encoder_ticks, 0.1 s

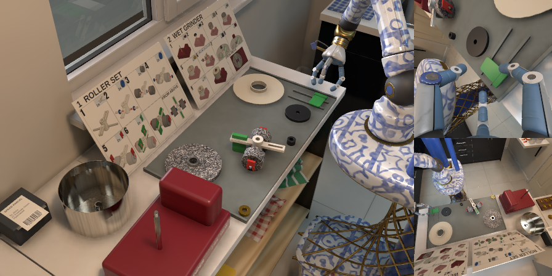R joints 42 42 -11 106 34 76 16, 353 -173 944, 0 71 -70, -1 -70 -71, 68, tips 0 -42 147, 36 20 147, -36 21 147. Torso joints 587. Base. Camera -32 1269 1961, 39 -63 -67, -84 -54 1
2523,2530,1922,3249,2440,2912,2235,68,0,-42,147,36,20,147,-36,21,147,587,0,0,2048

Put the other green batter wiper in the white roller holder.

2524,2544,1925,3251,2446,2893,2224,68,0,-42,147,37,21,147,-37,21,147,587,0,0,2048
